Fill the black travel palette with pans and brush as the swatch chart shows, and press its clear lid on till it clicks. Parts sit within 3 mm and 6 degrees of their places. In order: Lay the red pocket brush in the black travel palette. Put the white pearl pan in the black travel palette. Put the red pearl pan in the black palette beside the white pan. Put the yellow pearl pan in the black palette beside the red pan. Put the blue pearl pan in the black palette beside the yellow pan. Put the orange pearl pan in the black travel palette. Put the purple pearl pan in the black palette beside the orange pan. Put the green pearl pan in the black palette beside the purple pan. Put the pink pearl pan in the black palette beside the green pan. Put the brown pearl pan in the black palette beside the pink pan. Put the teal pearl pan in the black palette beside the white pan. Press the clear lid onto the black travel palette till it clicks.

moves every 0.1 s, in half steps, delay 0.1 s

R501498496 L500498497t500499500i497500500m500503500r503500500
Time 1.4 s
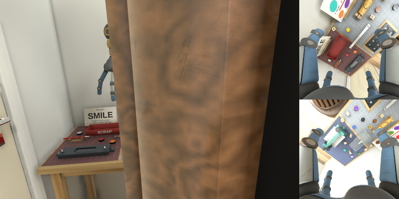C515 R586518442497600503490497599196t500390679i609500679m500609679r391500679e665463370 L462539454501600506600500490195t500610679i610500679m500390679r390500679e551477396

Lt500497501i493500502m500507502r507500502
Lt500480506i487500504m500513504r513500504
Lt500480507i487500504m500513504r513500504
Lt500480505i488500503m500513503r513500503
Lt500480504i492500502m500513503r513500503
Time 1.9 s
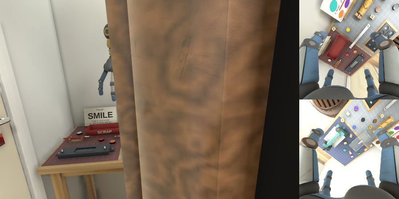C515 R586518442497600503490497599196t500390679i609500679m500609679r391500679e665463370 L462539454501600506600500490172t500594684i598500682m500402682r402500682e551477397

Lt500479502i494500500m500513502r513500502
Lt500479501i495500500m500513502r513500502
Lt500479500i496500500m500513501r513500501
Lt500480499i495500500m500513501r513500501
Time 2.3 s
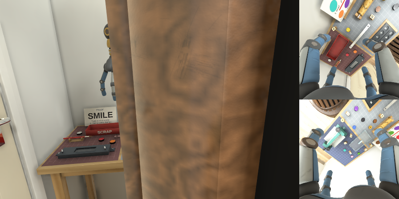C515 R586518442497600502490497599196t500390679i609500679m500609679r391500679e665463370 L462539454501600506600500490132t500568688i589500683m500417685r417500685e551477396

Lt500480497m500513500r513500500
Lt500478496i496500500m500513500r513500500
Lt500478493i496500499m500513499r513500499
Lt500483494m500513499r513500499
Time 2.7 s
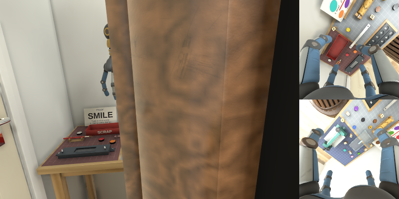C515 R586518442497600502490497599196t500390679i609500679m500609679r391500679e665463370 L462539454501600506600500490089t500542685i584500683m500433686r433500686e551477397

Li497500499m500513498r513500498
L503496497i496500499m500513498r513500498
L503496494i495500499m500513497r513500497
Li495500499m500512498r513500497
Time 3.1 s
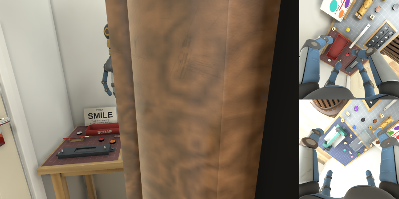C515 R586518442497600502490497599196t500390679i609500679m500609679r391500679e665463370 L463538454501600506600500490055t500525679i578500682m500451683r451500683e551477396

Li495500499m500510498r512500497
Li496500499m500509498r512500496
Li496500499m500509498r512500496
Rt500497498i500500499m500500499r500500499 Li496500499m500509499r512500496
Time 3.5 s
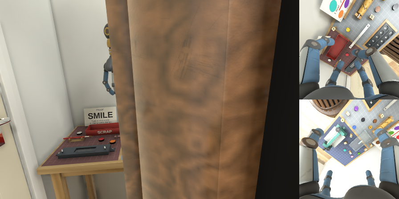C515 R586518442497600503490497599196t500390679i609500679m500609679r391500679e665463370 L463538454501600506600500490042t500525679i573500681m500463681r466500679e551477396

Rt500515505i487500504m500487504r513500504 Li496500499m500508499r512500495
Rt500520506 Li496500499m500506499r511500495
Rt500520506i487500504m500487504r513500504 Lr511500494
Rt500520504i487500503m500487503r513500503 Lr511500494
